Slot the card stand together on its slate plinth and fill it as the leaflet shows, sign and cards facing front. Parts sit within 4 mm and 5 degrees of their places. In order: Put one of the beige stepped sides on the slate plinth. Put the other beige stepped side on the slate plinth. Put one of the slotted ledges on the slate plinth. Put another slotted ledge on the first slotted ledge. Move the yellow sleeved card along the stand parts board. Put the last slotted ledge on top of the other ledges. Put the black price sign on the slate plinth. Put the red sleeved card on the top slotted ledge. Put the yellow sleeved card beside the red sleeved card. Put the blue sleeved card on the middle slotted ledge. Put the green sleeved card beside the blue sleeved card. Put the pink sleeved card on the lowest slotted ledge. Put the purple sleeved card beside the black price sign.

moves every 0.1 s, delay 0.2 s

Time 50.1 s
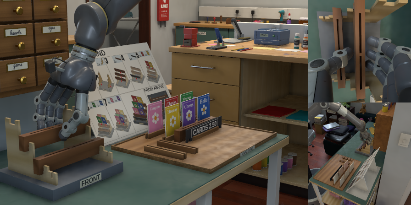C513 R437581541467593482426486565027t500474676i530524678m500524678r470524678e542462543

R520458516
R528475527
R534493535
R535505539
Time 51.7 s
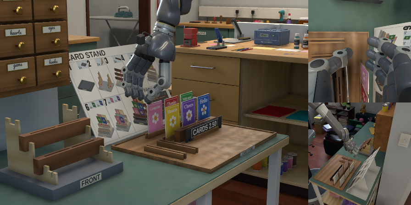C513 R490574599467593482424486564028t500474676i530524678m500524678r470524678e574444571

R535503537
R535503538
R535503539500499499500
R535502539
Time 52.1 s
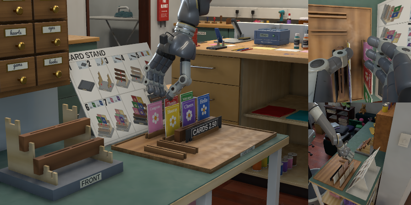C513 R506575616467593482424486564028t500474676i530524678m500524678r470524678e580444577

R535502538
R535501538
R535502538
R534503539
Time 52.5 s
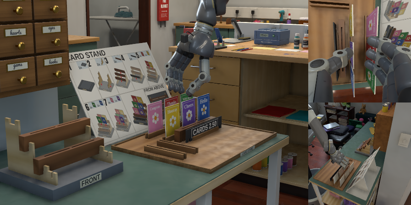C513 R520576631468593482424486563028t500474676i530524678m500524678r470524678e584445583

R534506538
R530514533
R525523526
R515528515
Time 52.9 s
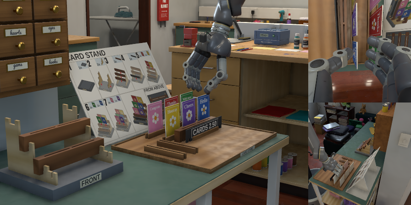C513 R535578648468593482424486563028t500474676i530524678m500524678r470524678e590449592

R506527505500500500500
R501516500
hold
hold
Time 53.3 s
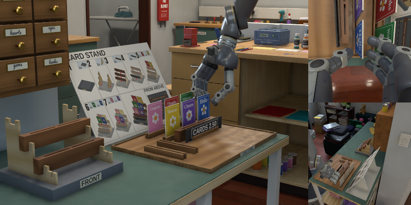C513 R541590654468593481423487563028t500474676i530524678m500524678r470524678e591457601

hold
R500500500
R500505500
R501515500
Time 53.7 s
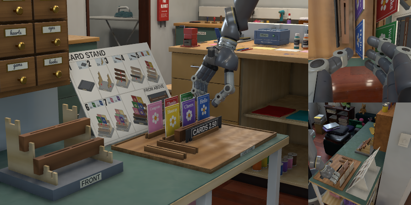C513 R541590654468593481424487563028t500474676i530524678m500524678r470524678e591457601

R500523500500499499500
R499526499
R495521494
R492510488
